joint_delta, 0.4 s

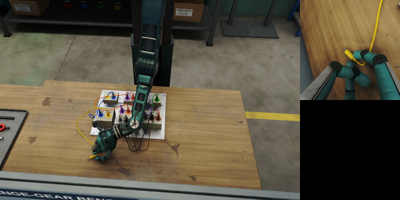R joints 18 16 47 -100 -52 -63, 476 -297 860, 22 -61 -76, -26 72 -65, 27, tips 0 29 107, 15 9 152, -16 9 152. Torso joints 825. Base. Camera 988 -69 1866, -63 3 -77, 5 100 0

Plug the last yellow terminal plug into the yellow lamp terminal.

R501501494499502503485i488493493m511493494 B500500500
